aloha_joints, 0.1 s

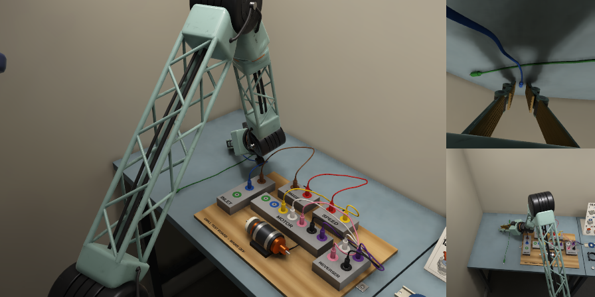R joints 71 44 118 119 46 19, 512 -738 27, 78 -31 -55, 37 93 0, 31. Torso joints 28. Camera -551 133 897, 67 -51 -55, -62 -78 -4
[1.238, 0.762, 2.064, 2.077, 0.811, 0.327, 0.17, 0.028]

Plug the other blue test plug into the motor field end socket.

[1.238, 0.763, 2.065, 2.078, 0.812, 0.325, 0.00, 0.028]
